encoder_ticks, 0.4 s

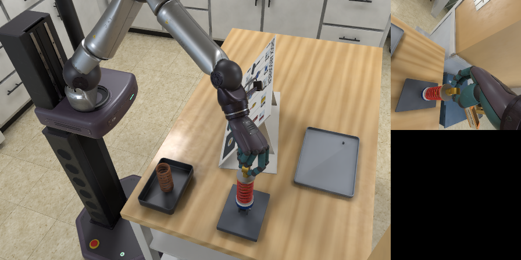R joints -29 43 -53 87 14 31 7, 636 -137 226, -12 -25 -96, 89 -46 1, 15, tips 9 36 123, 26 68 124, 8 63 126, -10 43 56, -22 42 51. Torso joints 749. Base. Camera 761 -677 930, -30 63 -71, 93 36 -7
1722,2538,1449,3034,2213,2400,2122,15,9,36,123,26,68,124,8,63,126,-10,43,56,-22,42,51,749,0,0,2048

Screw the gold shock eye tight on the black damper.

1723,2536,1450,3031,2211,2403,2120,47,13,13,123,26,86,125,9,83,125,-10,41,59,-22,40,54,749,0,0,2048
